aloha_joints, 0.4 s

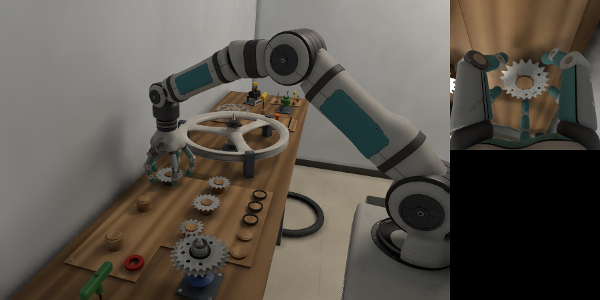R joints 13 47 70 0 63 30, 709 -146 37, 0 1 -100, 73 -68 0, 99, tips 0 -57 147, 55 -18 146, 34 47 147, -34 46 147, -55 -17 146. Torso joints 565. Camera 200 604 553, 35 -83 -44, -91 -40 2
[0.225, 0.821, 1.219, 0.007, 1.100, 0.520, 0.63, 0.000, -0.057, 0.147, 0.055, -0.018, 0.146, 0.034, 0.047, 0.147, -0.034, 0.046, 0.147, -0.055, -0.017, 0.146, 0.565]

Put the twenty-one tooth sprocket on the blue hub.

[0.225, 0.821, 1.220, 0.007, 1.099, 0.521, 0.56, 0.000, -0.052, 0.147, 0.050, -0.016, 0.146, 0.031, 0.043, 0.147, -0.031, 0.042, 0.147, -0.050, -0.016, 0.146, 0.565]
